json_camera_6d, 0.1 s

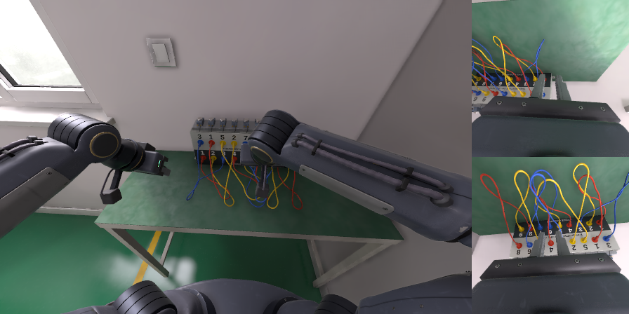R 70 21 482, 3 24 97, -100 -4 4, 22. L -220 43 467, 10 33 94, -98 -13 15, 22. Base. Camera 1334, 0 -75 -66
{"right": {"position": [0.070, 0.021, 0.482], "rotation": [-0.052, 0.969, -0.241, -0.998, -0.044, 0.040], "gripper": 0.022}, "left": {"position": [-0.220, 0.043, 0.467], "rotation": [-0.166, 0.936, -0.311, -0.981, -0.125, 0.146], "gripper": 0.022}, "base": [0.000, 0.000, 0.000]}

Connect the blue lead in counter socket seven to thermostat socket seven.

{"done": true}
